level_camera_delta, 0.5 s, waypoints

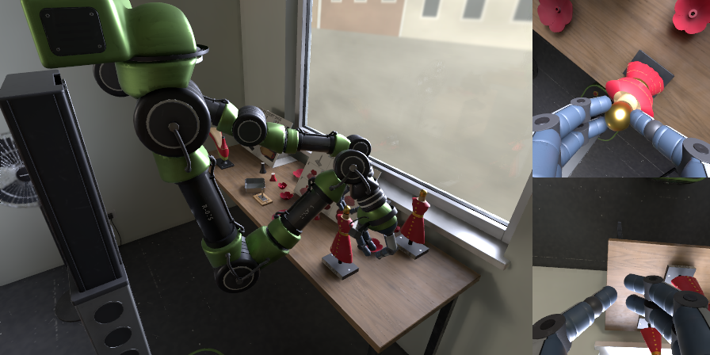R 255 550 602, 13 98 11, -66 0 75, 7, tips 0 -13 145, 12 11 146, -12 11 147. L 277 659 938, -27 95 15, 83 30 -46, 17, tips 0 16 144, 12 -18 146, -12 -20 146. Base. Camera 1737, -1 49 87, 100 2 0

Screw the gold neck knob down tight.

R500500500500500500501t500500500i500500501m500500500 L498500499500558500485t500497499i500505499m500506498 B500500500
